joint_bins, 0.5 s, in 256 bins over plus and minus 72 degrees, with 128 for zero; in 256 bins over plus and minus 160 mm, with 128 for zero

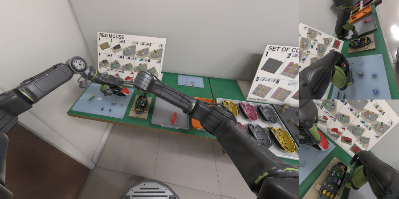R joints 61 6 -64 87 20 -96 69, 552 24 50, 3 0 -100, 99 -13 3, 17, tips 17 25 106, 17 70 107, 6 43 74, -9 40 66, -21 39 60. L joints 73 45 -73 78 103 -64 -45, 555 195 58, 1 -1 -100, -33 94 -1, 7, tips 17 -31 107, 18 -63 108, 6 -43 74, -10 -40 66, -21 -39 59. Torso joints 380. Base. Head 0 48. Camera 103 2 522, 67 0 -74, 0 -100 0

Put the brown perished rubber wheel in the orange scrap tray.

128 122 127 120 125 128 132 45 128 128 128 128 128 128 128 128 128 128 128 128 128 128 128 128 129 129 123 130 125 122 19 128 128 128 128 128 128 128 128 128 128 128 128 128 128 128 129 128 128 128 128 128
